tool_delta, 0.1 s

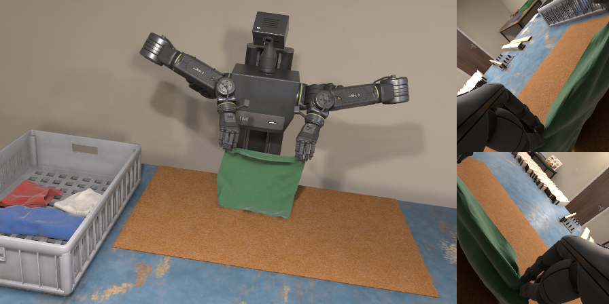R 74 630 1416, 1 100 -7, 23 -7 -97, 0, tips 12 33 105, 19 43 106, 2 40 106, -11 38 102, -23 39 92. L 301 629 1391, -3 100 -6, 45 7 89, 0, tips 11 -33 104, 17 -43 106, 3 -43 106, -11 -38 103, -23 -40 92. Base. Camera 807, 4 41 91, 99 -10 0

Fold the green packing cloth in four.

R498508467498500500500t503523489i497485493m502493496r500501500l500501500 L498493467503500500500t505478490i499514494m501508496r500499500l500500500
